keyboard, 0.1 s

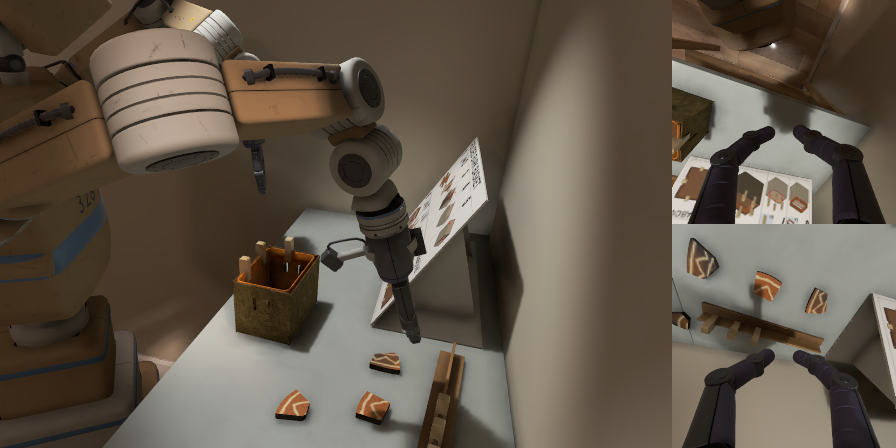R 122 365 494, 34 94 0, 4 -1 100, 21, tips 0 -19 146, 0 18 147. L -139 332 914, 14 99 5, -14 -3 99, 20, tips 0 19 146, 0 -18 146. Base. Camera 495, 2 41 91, 100 -6 0

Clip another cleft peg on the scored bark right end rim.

R> d11 f10 s15 e5
